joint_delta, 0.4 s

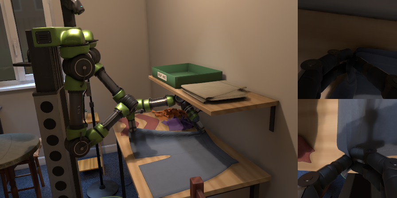R joints -30 -15 135 46 -89 123, 307 27 98, 6 24 -97, 14 -96 -23, 0, tips 0 -2 144, 12 12 146, -12 11 146. L joints -16 30 70 33 -61 99, 736 4 50, 46 2 -89, 15 -99 5, 0, tips 0 14 145, 12 -1 147, -12 -3 146. Torso joints 548. Base. Camera 272 -1387 670, 10 96 -27, 99 -12 -6

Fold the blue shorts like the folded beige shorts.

R695451561661441393500t500528480i500477489m500477488 L474444581475593470500t500471483i500524485m500523487
